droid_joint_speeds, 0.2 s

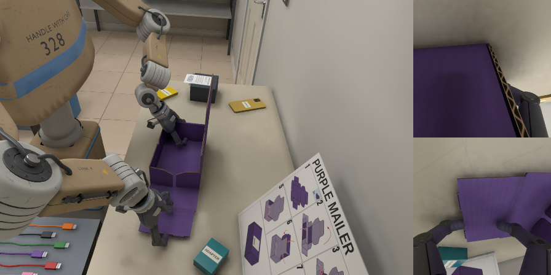R joints 72 47 -121 104 -23 -30 46, 381 -266 10, 36 19 -91, 5 97 22, 52, tips 0 -36 132, 0 32 132. L joints 58 6 -105 83 -54 -65 62, 404 88 3, 58 5 -82, 3 100 8, 6, tips 0 15 129, 0 -8 127. Torso joints 585. Base. Camera 450 -689 702, 2 75 -66, 100 2 6

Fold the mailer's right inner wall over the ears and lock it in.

[0.10, 0.03, 0.05, 0.15, -0.17, -0.05, 0.12, 0.70, 0.000, 0.000, 0.000, 0.000, 0.000, 0.000, 0.00, 0.00, 0.00, 0.00, 0.00, 0.00, 0.00, 1.00, 0.000, 0.000, 0.000, 0.000, 0.000, 0.000, 0.000, 0.000, 0.000, 0.00]
